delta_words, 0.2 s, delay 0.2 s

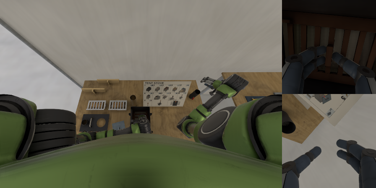R 498 635 381, -25 71 66, -73 -58 36, 29, tips 0 -24 145, 12 23 147, -12 22 146. L -5 860 99, -12 99 -11, -2 11 99, 10, tips 0 14 145, 12 -13 147, -12 -13 147. Base. Head 0 66. Camera 970, 0 91 41, 100 0 0

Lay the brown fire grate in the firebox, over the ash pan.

R right 0 open 1t500499500i500500500m500500500 L right 1 up 79 away 1 open 20t500509501i500489500m500489500 B500500500
